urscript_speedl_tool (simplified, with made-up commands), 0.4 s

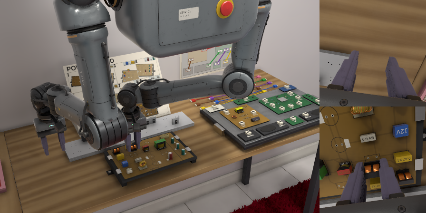R -115 785 1120, 0 100 0, -90 0 -45, 25. L -382 747 1059, -1 100 0, -89 0 -45, 46. Base. Camera 840, -1 49 87, 100 2 0

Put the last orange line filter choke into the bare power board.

right: speedl(in_tool([0.000, 0.002, 0.034, 0.00, 0.00, 0.00]), a=5)
right: rq_move(255)
left: speedl(in_tool([0.000, 0.000, 0.000, 0.00, 0.00, 0.00]), a=5)
left: rq_move(131)
set_base([0.000, 0.000, 0.000])
